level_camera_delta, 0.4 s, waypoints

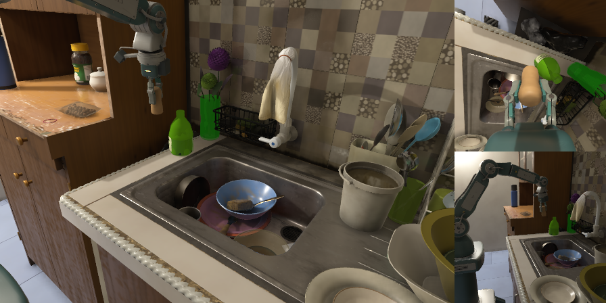R -187 220 787, -1 99 16, 23 -16 96, 30. Base. Camera 420, 2 43 90, 100 -4 0

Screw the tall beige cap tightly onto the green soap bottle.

R540501542508474495470 B500500500
